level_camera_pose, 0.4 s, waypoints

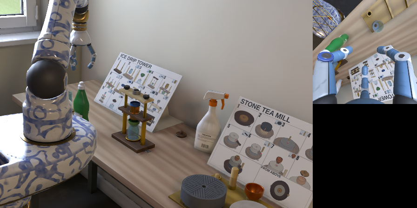R -281 509 1633, 1 100 -1, 41 0 91, 67, tips 0 -42 147, 36 21 147, -36 21 147. Base. Camera 1441, 3 37 93, 100 -8 0
R430627658501600499541500591067t500500500i500500500m500500500 B500500500

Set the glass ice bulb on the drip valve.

R416644670501600500533500595067m501499500
